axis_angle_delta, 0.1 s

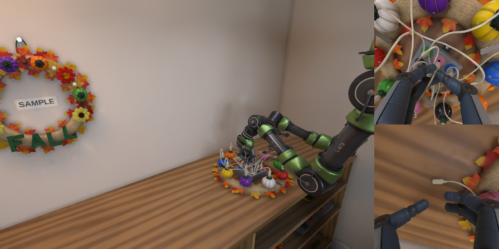R 592 -129 66, 1 -3 -100, -39 92 -4, 26, tips 0 -22 129, 12 21 130, -12 21 130. L 554 175 97, -8 -11 -99, 87 48 -13, 0, tips 0 5 144, 12 -9 147, -12 1 143. Base. Camera -62 972 630, 79 -53 -31, -56 -83 -3

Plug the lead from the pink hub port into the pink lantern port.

right position: -0.4 -0.2 0.0; rotation: 0.00 -0.02 1.00 11.1; gripper: 2.7; thumb: 0.0 -0.1 0.0; index: 0.0 0.1 0.0; middle: 0.0 0.1 0.0
left position: 0.0 -0.1 -0.7; rotation: 0.21 0.97 0.10 0.1; thumb: 0.0 -2.2 -1.3; index: 0.0 2.2 -1.1; middle: 0.0 1.2 -0.7
base: 0.0 0.0 0.0
